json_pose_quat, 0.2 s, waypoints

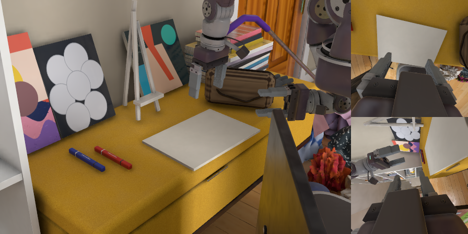R 323 17 122, 68 73 0, 0 0 -100, 51. L 450 109 159, 10 0 -99, -5 -100 0, 94. Camera -179 974 612, 58 -68 -46, -75 -66 2
{"right": {"position": [0.323, 0.017, 0.122], "rotation": [0.658, -0.658, 0.257, -0.260], "gripper": 0.051}, "left": {"position": [0.450, 0.109, 0.159], "rotation": [0.001, -0.998, 0.025, -0.051], "gripper": 0.094}}

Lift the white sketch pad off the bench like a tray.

{"right": {"position": [0.323, 0.017, 0.107]}, "left": {"position": [0.450, 0.108, 0.144]}}
